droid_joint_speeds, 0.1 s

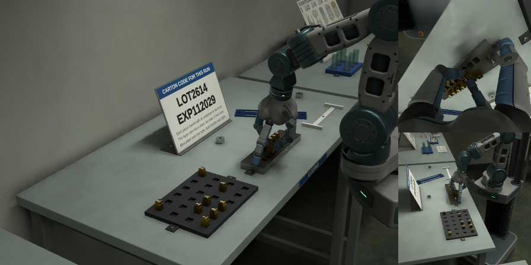R joints -38 77 -14 140 10 44 -6, 371 -96 957, 5 -19 -98, 76 -63 16, 9, tips 0 -13 156, 101 0 154, 0 15 157, -109 0 150. Torso joints 579. Base. Camera 706 1186 1604, -9 -90 -42, -99 11 -3

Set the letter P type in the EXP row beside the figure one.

[0.00, 0.00, 0.00, 0.00, 0.00, 0.00, 0.00, 1.00, 0.000, 0.000, 0.000, -0.030, 0.000, 0.015, 0.000, 0.000, 0.000, 0.000, 0.000, 0.000, 0.000, 0.000, 0.000, 0.00]
